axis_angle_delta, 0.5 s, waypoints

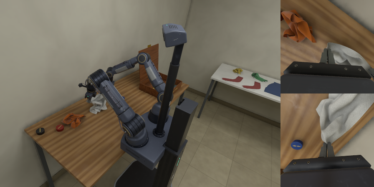R 611 -119 133, 25 -2 -97, 73 65 18, 3. L 599 87 133, 24 1 -97, 42 -90 9, 2. Base. Camera -333 825 1006, 43 -71 -55, -81 -58 11

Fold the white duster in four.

right position: -3.1 -1.2 3.8; rotation: -0.25 -0.27 0.93 13.9; gripper: 0.0
left position: -2.5 -0.2 3.5; rotation: 0.22 -0.50 -0.84 9.0; gripper: 0.0
base: 0.0 0.0 0.0
